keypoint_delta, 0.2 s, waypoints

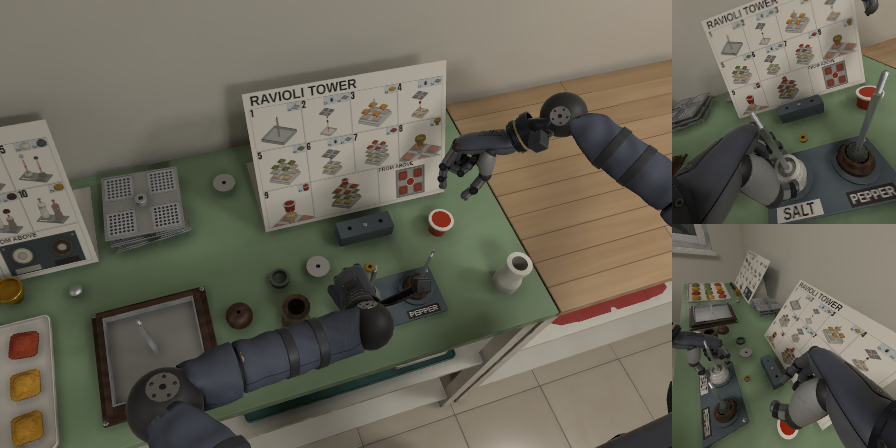R 281 808 579, -22 89 -39, -87 0 49, 16, tips 15 25 124, 15 69 126, 6 43 74, -10 40 66, -21 39 59. L 130 957 426, 30 94 16, 47 1 -88, 22, tips 15 -21 124, 15 -72 125, 6 -45 63, -10 -43 56, -22 -42 51. Base. Camera 1015, 6 85 52, 100 -7 0

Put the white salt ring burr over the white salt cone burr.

R500500500496500502504500498t500500500i500500500m500500500r500500500l500500500 L500499500498501504502501496t500501500i500499500m500500500r500500500l500500500
